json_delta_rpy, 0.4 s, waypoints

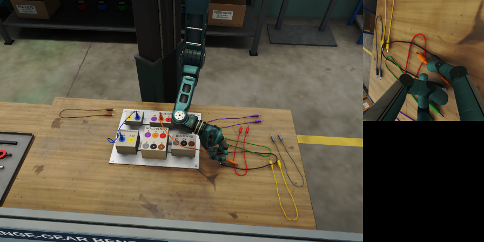R 388 -216 887, 62 16 -77, -74 -19 -64, 25, tips 0 30 107, 14 8 152, -14 8 152. Base. Camera 621 -827 1866, -38 51 -77, 80 60 0

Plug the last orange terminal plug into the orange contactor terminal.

{"arm": {"position": {"x": 17.8, "y": 3.9, "z": -15.3}, "rotation": {"roll": -15.5, "pitch": 12.8, "yaw": 1.5}, "thumb": {"thumb_x": 0.0, "thumb_y": 0.1, "thumb_z": -0.1}, "index": {"index_x": 0.0, "index_y": -0.3, "index_z": 0.0}, "middle": {"middle_x": 0.3, "middle_y": 0.2, "middle_z": 0.0}}}
